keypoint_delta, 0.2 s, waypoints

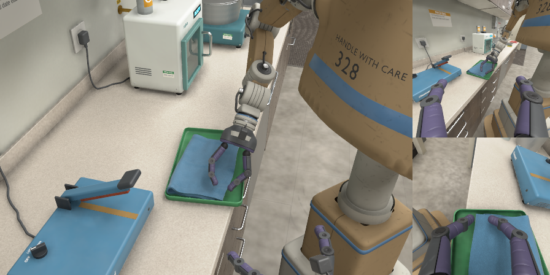R 41 717 744, -35 68 -65, -94 -24 25, 25, tips 0 -21 146, 0 20 147. L 111 524 401, -27 20 94, 96 -7 29, 126, tips 0 75 146, 0 -74 147. Camera 765, 0 61 79, 100 0 0

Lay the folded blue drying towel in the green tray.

R500508501504501498496499500t500500500i500501500 L500500500501500500501500500
